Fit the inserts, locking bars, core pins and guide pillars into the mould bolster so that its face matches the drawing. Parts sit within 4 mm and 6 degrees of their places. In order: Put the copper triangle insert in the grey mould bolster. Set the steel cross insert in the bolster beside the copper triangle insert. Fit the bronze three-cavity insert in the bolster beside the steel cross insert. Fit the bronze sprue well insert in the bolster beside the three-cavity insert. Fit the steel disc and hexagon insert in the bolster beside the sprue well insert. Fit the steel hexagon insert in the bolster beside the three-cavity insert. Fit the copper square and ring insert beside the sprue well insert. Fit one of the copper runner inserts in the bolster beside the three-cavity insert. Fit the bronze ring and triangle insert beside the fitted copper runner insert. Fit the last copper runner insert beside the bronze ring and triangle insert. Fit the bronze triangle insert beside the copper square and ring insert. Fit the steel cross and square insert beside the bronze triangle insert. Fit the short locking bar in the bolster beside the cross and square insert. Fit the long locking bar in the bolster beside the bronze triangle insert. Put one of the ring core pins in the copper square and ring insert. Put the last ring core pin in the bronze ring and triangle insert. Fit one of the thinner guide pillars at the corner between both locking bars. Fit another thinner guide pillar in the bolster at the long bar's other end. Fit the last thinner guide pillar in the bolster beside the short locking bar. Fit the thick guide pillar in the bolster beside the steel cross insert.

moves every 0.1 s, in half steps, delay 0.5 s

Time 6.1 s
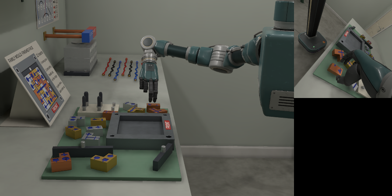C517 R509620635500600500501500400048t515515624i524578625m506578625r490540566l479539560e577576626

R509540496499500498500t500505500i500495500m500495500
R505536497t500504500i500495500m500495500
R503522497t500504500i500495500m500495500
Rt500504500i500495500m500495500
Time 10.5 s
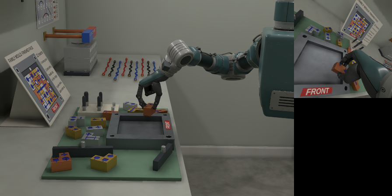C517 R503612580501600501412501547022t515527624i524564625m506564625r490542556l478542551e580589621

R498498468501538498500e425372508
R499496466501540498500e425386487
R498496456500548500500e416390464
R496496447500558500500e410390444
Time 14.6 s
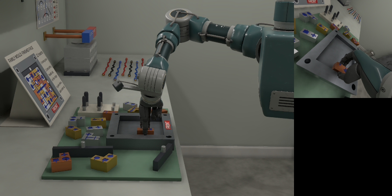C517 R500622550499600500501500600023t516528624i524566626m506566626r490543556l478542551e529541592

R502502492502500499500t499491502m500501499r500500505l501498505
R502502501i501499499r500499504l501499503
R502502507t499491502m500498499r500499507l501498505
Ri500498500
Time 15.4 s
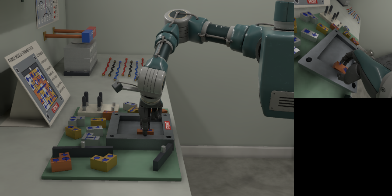C517 R500622549499600501501499600033t515524624i524571625m506571625r490541561l478540556e529541591

R501488498t499488500i500507500m500506500
R497472497t499481500i500513500m500512500
R472466496502502501500t500482499i500517500m500517500
R445472495502504501500t500488499i500516500m500517500
R421480495500506500500t501495500m500511500e484492469
R409488491500506500500e480498461
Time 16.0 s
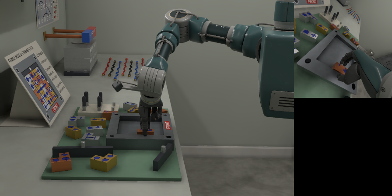C517 R500622549499600501501499600033t515522624i523570625m506570625r490541566l479539560e529541591

R403492492499506502500e475508454
R403498492499506502500e475518449
R404502494499506502500e474520443
R408506493499506502500e474524437
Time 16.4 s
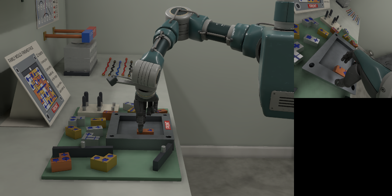C517 R492616549500600502503498600073t514502624i523589625m506589625r490541566l479539560e527538588

R415510493
R427518494501504502500
R450526494
R470526496
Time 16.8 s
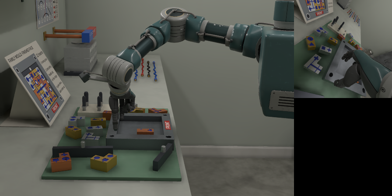C517 R474615548500600501507499600076t515501625i523592625m506592625r490541566l479539560e524539580

R488516497
R500506500
hold
R502500499500500500500
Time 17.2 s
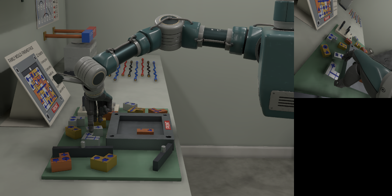C517 R457617547500600501511499599076t515501625i523592625m506592625r490541566l479539560e519545567

hold
hold
hold
hold
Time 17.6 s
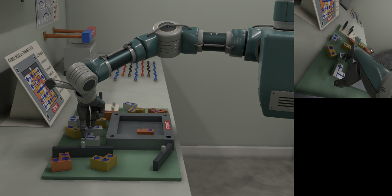C517 R453621546500600501511499599076t515501625i523592625m506592625r490541566l479539560e518549563

hold
R504514499t500504500i500495500m500495500
R504528499
R504534499t500504500i500495500m500495500
R502528499t500504500i500495500m500495500e499532496
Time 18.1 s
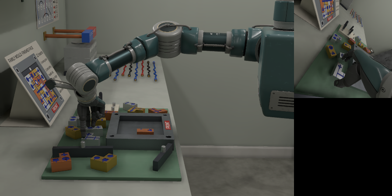C517 R453621546500600501511499599076t515501625i523592625m506592625r490541566l479539560e518549563

R503518497t500504500i500495500m500495500
Rt500504500i500495500m500495500
R502498499499500502500t500504500i500495500m500495500
R502498499t499504500i500495500m500495500
Rt499504500i500495500m500495500
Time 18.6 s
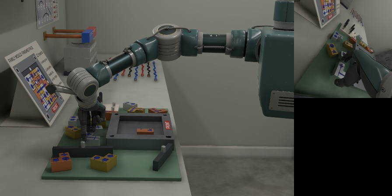C517 R453626547500600501511499599068t515504625i523587625m506587625r490541566l479539560e518552563

Rt500504500i500501500m501500500
Rt500501500i500499500m500499500
Rt501513499i500494500m500494499r500500499l500500499
Rt502525496i499486498m499486497r500500497l500500497
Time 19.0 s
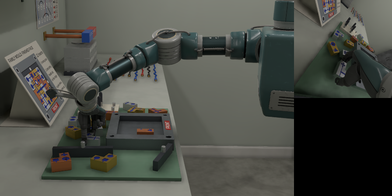C517 R453628546500600501511499599058t516509625i523582625m506582625r490541566l479539560e518555563

Rt503534492i499482497m499482495l501500497
Rr500500497
Rt503535491i498481496m500481494r500500497l501501497
hold
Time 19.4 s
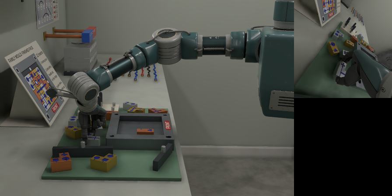C517 R453628546499600501511499599054t515511625i524580625m507580625r490541566l479539560e518554563

Rr500500497
R501494498r500501497l500500498
R501476498
R502454499500498500500r500501497l500500498
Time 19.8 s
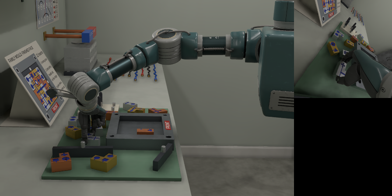C517 R453628546499600501511499599050t515514624i524578625m506578625r490540562l479539557e518554563

R511424499500488500500
R522410502500474500500
R532424503500458500500t502535491r500501499l500501499
R539454502501444498500e527450568
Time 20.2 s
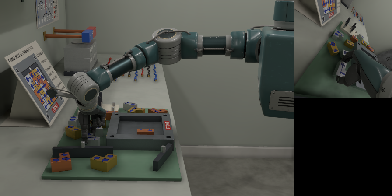C517 R453628546499600501511500599050t515514624i523578625m507578625r490541560l479540554e518554563

R543482502501436498500e529460566
R543492503501434498500e533470567
R545496502501434498500e537478568
R543496502499434498500e542480568
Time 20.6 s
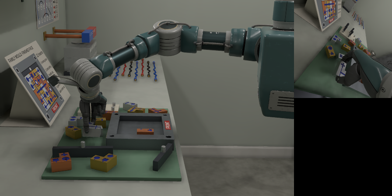C517 R455614547499600501499499600050t516513625i523578625m507578625r490541557l479540552e520543573

R545498502499436498500e544486566
R543496502498436499500e548488565
R543496502498434499500e553490564
R543496502500434500500e555494563
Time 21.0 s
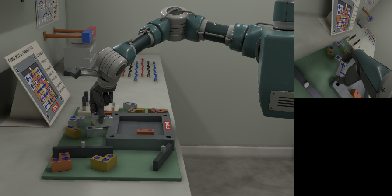C517 R464610548500600501455499589050t516513625i523578625m507578625r490542556l478541551e527536588

R543496502500434500500e558502562
R543494502498434499500e563500559
R543496502499434498500e562500553
R543496502500436500500e563498549
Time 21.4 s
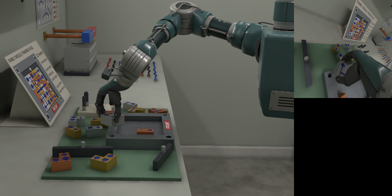C517 R471610549500600500424500564050t516513625i523578625m507578625r490542556l478541551e534534598

R541496501500436500500e559498541
R541496501498434499500e557494534
R543496502499434498500
R543494502500434500500
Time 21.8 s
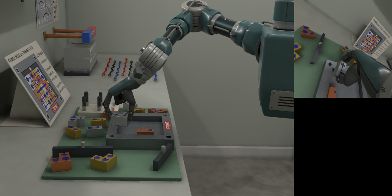C517 R480610549500600500402500522050t516513625i523578625m507578625r490542556l478541551e546533611

R541494501500434500500e543512524
R541496501500434500500
R541496501498434499500
R541496501500432500500
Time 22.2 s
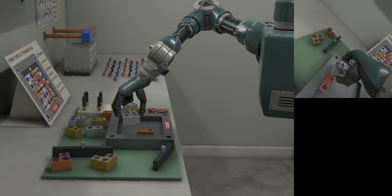C517 R488611550501600500403501476050t516513625i523578625m507578625r490542556l478541551e558533619

R543496502500432500500
R543498502500432500500
R543500502500434500500
R539504500500438500500e494522500
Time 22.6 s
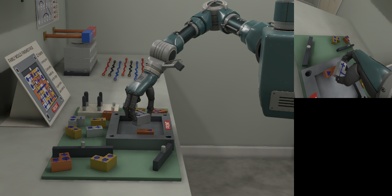C517 R498610552501600500428501431050t515513625i523578625m507578625r490542556l478541551e569535625

R530512498500452500500e488512497
R519516497500470500500
R511512499501486498500
hold
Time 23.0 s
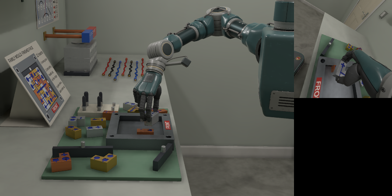C517 R506610553501600500467500405050t515513625i523578625m507578625r490542556l478541551e571542627

hold
hold
hold
R499498496504498501500
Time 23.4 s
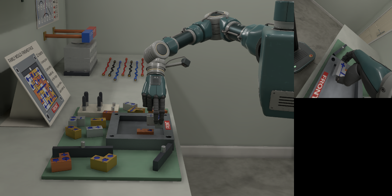C517 R511613553501600500495500400050t515513625i523578625m507578625r490542556l478541551e569544627

R497502497504496501500
R497516497
R501528498
R503532497
R503526497
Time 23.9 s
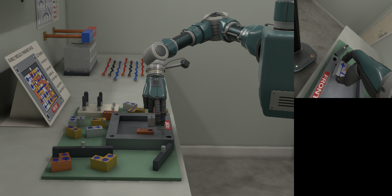C517 R512614553502600500497500400050t515513625i523578625m507578625r490542556l478541551e569544627

R504516495
R505506495
R505498495
hold
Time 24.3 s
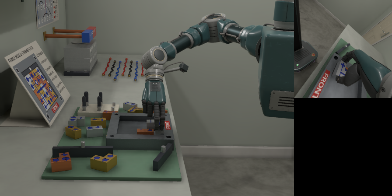C517 R511619553502600501499501400050t515513625i523578625m507578625r490542556l478541551e567546626

hold
hold
R503498497
hold
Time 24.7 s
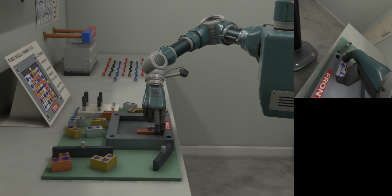C517 R511622553501600501499501400050t515513625i523578625m507578625r490542556l478541551e567548626

hold
R502500499t500519497i500491499m499491498
Rt500501500i500500501m500499500
Rt500499500i500501500m500501500
R501502496t500499500i500502500m500502500
R502504492t500499500i500502500m500502500
R503506488499498502500t501498500i500503500m500503500
R503506488t501496500i500508500m500507501r500499502l500499503
Rt500499500i500510500m500508501r500498506
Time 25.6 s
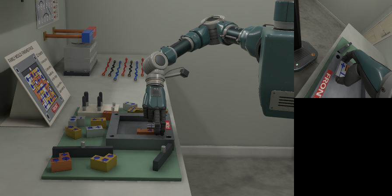C517 R512622553501600501499501400052t515511625i523578626m506578625r490542556l478541551e567548626

R502504501502500501500t500501500i500511500m500508501l501498504
R500502506t500503499m500507500l501499505
R500502506t500504499i501504499m500506500r500500502
Rt500502500i501497500r500500502
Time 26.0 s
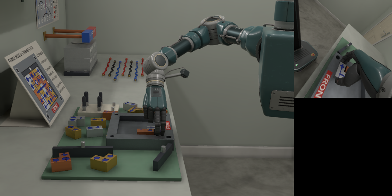C517 R512622551500600500500500400058t515507625i523579625m506581625r490542557l478541552e566548626

Ri500495500r500500502l500500502
Rm500502501r500500502
Ri500497500m500501501r500500502
Ri500497500
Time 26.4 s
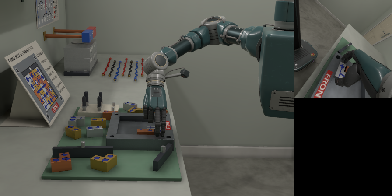C517 R512622552500600500500500400065t515508624i523589625m506587625r490540562l479539557e567548626

Ri500499500m500500501
hold
R501500498t500497500i500504500m500504501
R499482498t500492500i500509500m500509500e502486501
R494464490502504501500i500508500m500510500e497478497
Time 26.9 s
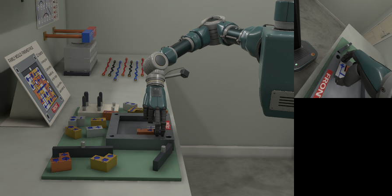C517 R512622552500600500500500400062t515509624i524584625m506588625r490540566l479539559e567548626

R471462463502510501500m500504500e467478483
R446472433500518500500m500498500e437480466
R428488416501524498500e418484452
R423494412500526500500e416482444
R423498410501526502500m500499500e416482435
R423498410501526502500e422480431
